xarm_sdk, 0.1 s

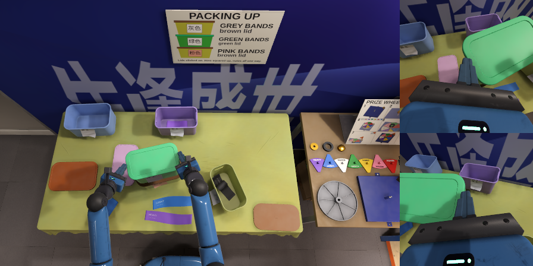R 703 -33 1067, 77 38 -50, 47 -88 5, 0. L 639 222 1067, 77 -20 -60, -33 -94 -11, 0. Base. Camera 332 -127 2247, 38 1 -93, 2 -100 0
right.set_servo_cartesian([703.2, -33.1, 1067.4, 174.4, -59.5, 32.8])
right.set_gripper_position(0)
left.set_servo_cartesian([639.2, 222.4, 1067.1, -169.4, -52.4, -27.8])
left.set_gripper_position(0)
base.move(0.0, 0.0, 0.0)

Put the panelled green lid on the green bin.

right.set_servo_cartesian([703.9, -29.1, 1062.8, 177.9, -55.4, 30.4])
right.set_gripper_position(4)
left.set_servo_cartesian([641.1, 218.7, 1062.4, -174.7, -49.1, -24.2])
base.move(-0.1, 0.0, 0.0)
